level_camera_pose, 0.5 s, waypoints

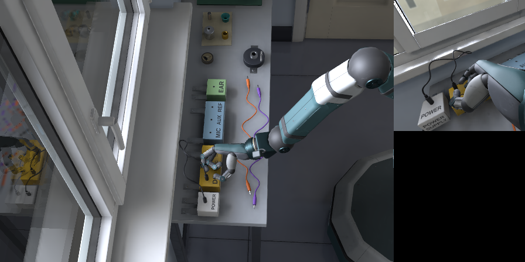R -89 1713 812, -57 50 -65, -75 0 66, 9, tips 18 30 107, 18 64 108, 7 44 73. Camera 1766, -6 87 49, 100 7 0
R478928453443550435425500566009t500500500i500500500m500500500

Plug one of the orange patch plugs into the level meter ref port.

R494922466454570445424501565009m500500501
